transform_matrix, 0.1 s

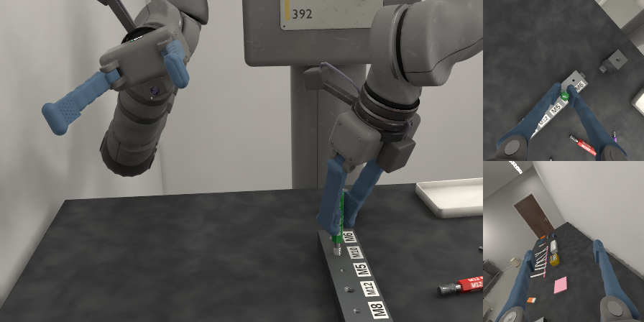R 637 -241 271, 100 0 -7, -3 -94 -34, 124. L 516 -11 76, -29 -28 -91, -70 71 1, 11. Camera 1231 -57 421, -93 -9 -35, -8 100 -4
right matrix: 0.066 -0.025 0.998 0.637 -0.343 -0.939 -0.001 -0.241 0.937 -0.342 -0.071 0.271; gripper: 0.124
left matrix: -0.649 -0.703 -0.293 0.516 -0.645 0.712 -0.279 -0.011 0.404 0.008 -0.915 0.076; gripper: 0.011

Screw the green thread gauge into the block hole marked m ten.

right matrix: 0.066 -0.023 0.998 0.637 -0.343 -0.940 0.001 -0.241 0.937 -0.342 -0.070 0.271
left matrix: -0.882 -0.252 -0.397 0.515 -0.230 0.968 -0.103 -0.011 0.410 0.000 -0.912 0.076; gripper: 0.000
